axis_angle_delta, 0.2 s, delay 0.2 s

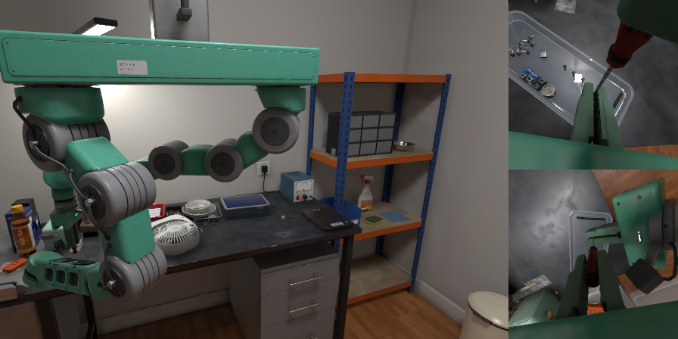R 341 343 113, 0 0 -100, -96 30 0, 14. L 354 341 12, 81 -15 -57, -19 -98 0, 3. Base. Camera -687 95 623, 90 -35 -27, -36 -93 0

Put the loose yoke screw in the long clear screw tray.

right position: 0.0 0.0 1.9; rotation: 0.89 0.44 0.10 0.1; gripper: 0.0
left position: 0.0 0.0 0.0; gripper: 0.0
